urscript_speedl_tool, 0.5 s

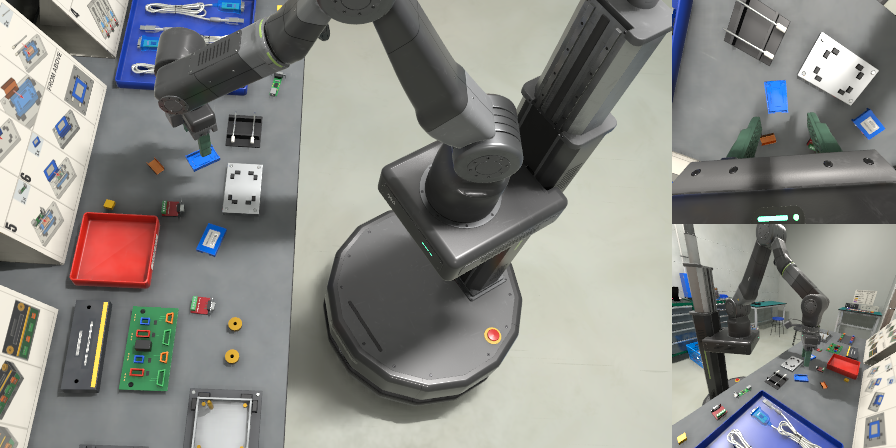R -188 1063 736, 1 100 0, 54 -1 -84, 58. Base. Camera 1162, 7 88 46, 100 -7 0

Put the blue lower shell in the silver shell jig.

speedl(in_tool([-0.005, -0.018, 0.079, 0.00, 0.00, 0.00]), a=5)
rq_move(121)
set_base([0.000, 0.000, 0.000])
